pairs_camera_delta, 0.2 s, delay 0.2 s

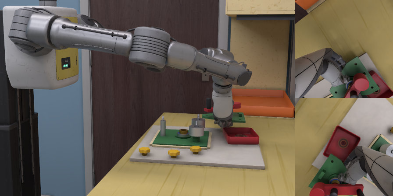R 288 75 1490, 17 38 91, -11 93 -36, 11, tips 15 32 134, 17 70 135, 7 47 81, -11 44 71. L 305 59 1585, -12 67 -73, -7 -74 -67, 22, tips 15 -32 135, 26 -70 135, 7 -70 136, -11 -44 71. Base. Camera 411, 0 -98 -18

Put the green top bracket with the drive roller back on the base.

R: position x=+0 y=+0 z=+0 grip=-11 thumb thumb_x=+2 thumb_y=+8 thumb_z=+0 index index_x=+1 index_y=-9 index_z=+0 middle middle_x=+0 middle_y=+0 middle_z=+0 ring ring_x=+0 ring_y=+0 ring_z=-1 | L: position x=+0 y=+0 z=+0 grip=-22 thumb thumb_x=+2 thumb_y=-9 thumb_z=+0 index index_x=+0 index_y=+9 index_z=+1 middle middle_x=+0 middle_y=+10 middle_z=+0 ring ring_x=+0 ring_y=+0 ring_z=+0 | base forward=+0 left=+0 turn_left=+0.0
